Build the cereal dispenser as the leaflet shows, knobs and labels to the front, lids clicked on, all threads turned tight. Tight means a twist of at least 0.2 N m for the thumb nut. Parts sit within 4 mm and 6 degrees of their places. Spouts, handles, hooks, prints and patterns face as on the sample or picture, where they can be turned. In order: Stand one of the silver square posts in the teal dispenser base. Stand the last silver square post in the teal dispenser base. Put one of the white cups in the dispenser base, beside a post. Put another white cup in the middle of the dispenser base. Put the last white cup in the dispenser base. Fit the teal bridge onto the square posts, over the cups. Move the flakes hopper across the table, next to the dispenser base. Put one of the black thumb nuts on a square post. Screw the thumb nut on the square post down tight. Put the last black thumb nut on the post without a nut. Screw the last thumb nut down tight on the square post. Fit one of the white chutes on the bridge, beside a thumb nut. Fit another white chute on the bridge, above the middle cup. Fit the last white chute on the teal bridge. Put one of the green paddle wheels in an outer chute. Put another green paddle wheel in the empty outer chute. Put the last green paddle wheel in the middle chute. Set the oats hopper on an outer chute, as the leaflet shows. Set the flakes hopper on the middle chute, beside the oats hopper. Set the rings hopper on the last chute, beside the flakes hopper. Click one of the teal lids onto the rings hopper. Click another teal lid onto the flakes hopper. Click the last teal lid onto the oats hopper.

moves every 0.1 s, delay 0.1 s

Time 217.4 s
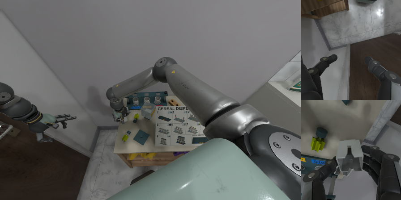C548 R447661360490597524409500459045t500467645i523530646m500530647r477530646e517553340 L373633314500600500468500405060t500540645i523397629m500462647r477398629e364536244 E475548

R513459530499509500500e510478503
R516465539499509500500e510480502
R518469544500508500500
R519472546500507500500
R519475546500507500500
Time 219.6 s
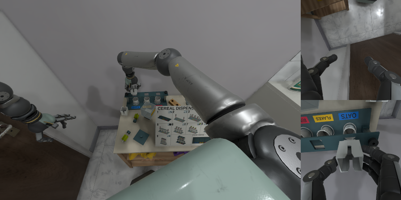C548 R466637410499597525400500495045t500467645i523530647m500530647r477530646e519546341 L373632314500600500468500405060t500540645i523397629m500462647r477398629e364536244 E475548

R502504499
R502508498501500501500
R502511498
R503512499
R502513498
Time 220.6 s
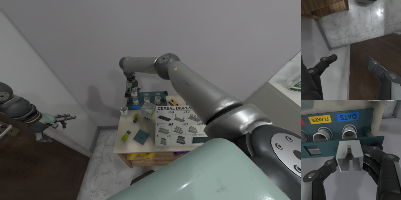C548 R466644410498596526400499495045t500467645i523530647m500530646r477530646e519550341 L373632314500600500468500405060t500540645i523397629m500462647r477398629e364536244 E475548

Rt500510498i500494499m500494499r500494499
Rt500503500i500498500m500498500r500498500
Rt500499500i500501500m500501500r500501500
hold
Rt500499500i500501500m500501500r500501500
Ri500501500m500501500r500501500
Rt500497500i500503500m500503500r500503500
Rt500494500i500506500m500507500r500506500
Rt500494500m500506500r500506500
Rt500497500i500504500
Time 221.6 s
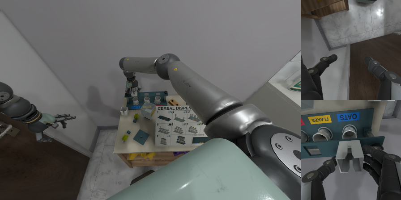C548 R466645410498596526400499495052t500463645i523534647m500534647r477534647e519550341 L373632314500600500468500405060t500540645i523397629m500462647r477398629e364536244 E475548

hold
hold
R502498499
R502492499
R501484498
R499475495e500483500
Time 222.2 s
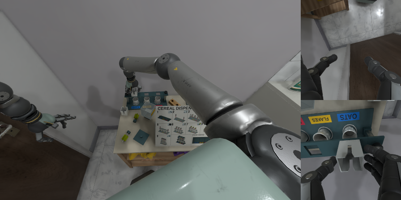C548 R466643410498596526400499495059t500460645i523537647m500538647r477538647e520550341 L373632314500600500468500405060t500540645i523397629m500462647r477398629e364536244 E475548

R496471489t500498500i500502500m500502500r500502500
R487484475499501500500t500497500i500504500m500503500r500503500
R478503461499502500500
R473514456500502499500i500502500
R472518457500502499500
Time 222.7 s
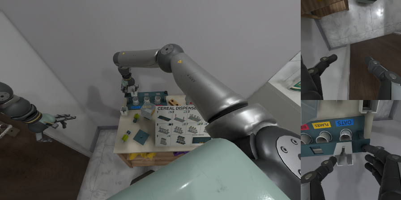C548 R460635400498597526400499497063t500459645i523540647m500540647r477540647e520542341 L373632314500600500468500405060t500540645i523397629m500462647r477398629e364536244 E475548

R475524460500502500500
R479531464499502500500
R485537473499502500500e477525489
R491539483500502500500e482526488
R496532491e487524491
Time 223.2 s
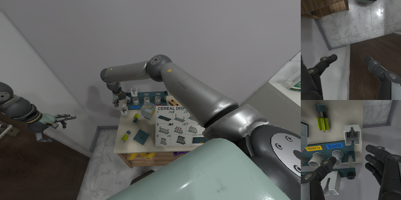C548 R447650381501597525400500501064t500458645i523541647m500540647r477540647e510551337 L373632314500600500468500405060t500540645i523397629m500462647r477398629e364536244 E475548

R500521497e491517494
R502509499
hold
hold
hold
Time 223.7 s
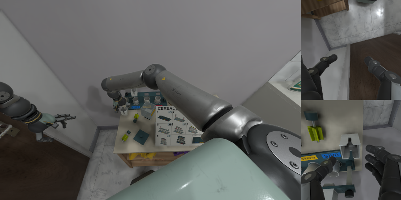C548 R446661379501597525400500502065t500458645i523541647m500540647r477540647e507557335 L373632314500600500468500405060t500540645i523397629m500462647r477398629e364536244 E475548

hold
R501499499500501500500
R501502499
R502506499
R502512499t500504500i500496500m500496500r500496500
R501518500t500505500i500495500m500495500r500495500
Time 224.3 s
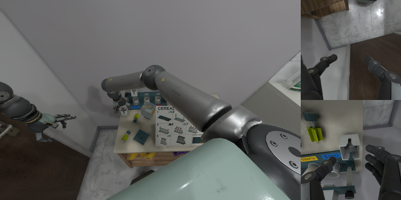C548 R446662379501597525400500502065t500458645i523541647m500540647r477540647e506558334 L373632314500600500468500405060t500540645i523397629m500462647r477398629e364536244 E475548

R501518499t500505500i500495500m500495500r500495500
R501514499t500505500i500495500m500495500r500495500
R502508500t500505500i500495500m500495500r500495500
R502503499t500505500i500495500m500495500r500495500
Rt500505500i500495500m500495500r500495500
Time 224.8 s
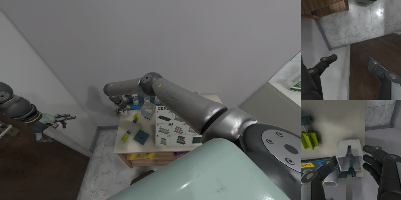C548 R445670379501597525400501502052t500464645i523534647m500534647r477534647e504565332 L373632314500600500468500405060t500540645i523397629m500462647r477398629e364536244 E475548

Rt500505500i500495500m500495500r500495500
Rt500499500i500495500m500499500r500499500
Rt500505499i500498499m500498499r500498499
Rt500510498i500497499m500496499r500496499
R502495499t500515497i500495499m500494499r500494499
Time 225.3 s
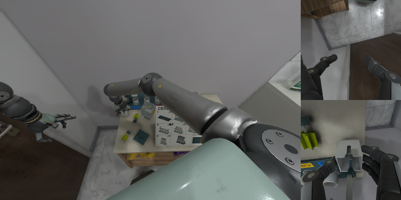C548 R445670379501597525400500502047t500466645i523530647m500530646r477530646e504565332 L373632314500600500468500405060t500540645i523397629m500462647r477398629e364536244 E475548

R502487499i500494499
R507476503t500514497i500493499m500493499r500493499
R515464508
R525459512500499501500e527468519
R534459512
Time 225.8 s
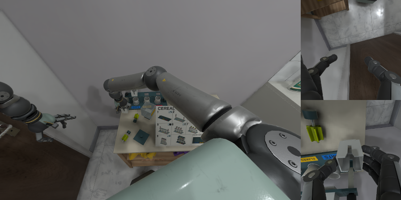C548 R448661381501597526400500502045t500468645i523530647m500530647r477530647e509558336 L374632314500600500468500405060t500540645i523397629m500462647r477398629e365536244 E475548

R542464510500499500500
R548472507499498500500
R550477509
R549479515500499500500e543484508
R545481523500498500500e534485504
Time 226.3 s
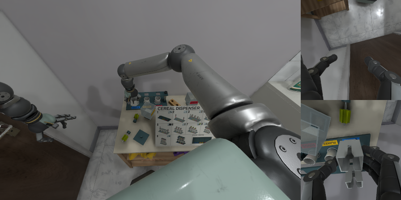C548 R470644386499597526400499499045t500468645i523530647m500530647r477530647e534543345 L373632314500600500468500405060t500540645i523397629m500462647r477398629e364536244 E475548

R538481532
R531483539500499499500
R526488543500499499500
R519496536500498500500
R511504522
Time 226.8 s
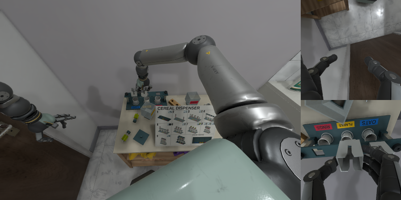C548 R490635405499597525400500497045t500468645i523530647m500530647r477530647e547537346 L373632314500600500468500405060t500540645i523397629m500462647r477398629e364536244 E475548

R506506510
R502503502
hold
hold
hold
